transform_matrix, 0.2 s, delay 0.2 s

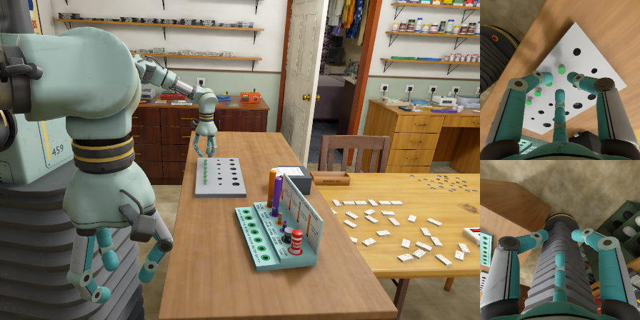R 391 -320 303, 1 0 -100, -95 -32 -1, 43, tips 0 -29 147, 26 15 147, -25 15 146. L 228 697 71, 0 -1 -100, 5 100 -1, 27, tips 0 22 147, 19 -11 147, -19 -11 147. Base. Camera 579 -617 592, -14 92 -37, 98 17 4
right matrix: 0.321 -0.947 0.006 0.391 -0.947 -0.321 0.003 -0.320 -0.001 -0.007 -1.000 0.303; gripper: 0.043; thumb: 0.000 -0.029 0.147; index: 0.026 0.015 0.147; middle: -0.025 0.015 0.146
left matrix: -0.999 0.047 0.003 0.228 0.047 0.999 -0.008 0.697 -0.003 -0.008 -1.000 0.071; gripper: 0.027; thumb: 0.000 0.022 0.147; index: 0.019 -0.011 0.147; middle: -0.019 -0.011 0.147
base: 0.000 0.000 0.000

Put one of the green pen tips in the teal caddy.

right matrix: 0.321 -0.947 0.006 0.391 -0.947 -0.321 0.003 -0.321 -0.001 -0.007 -1.000 0.303
left matrix: -0.999 0.048 0.003 0.224 0.048 0.999 -0.004 0.702 -0.003 -0.004 -1.000 0.056; middle: -0.019 -0.011 0.146
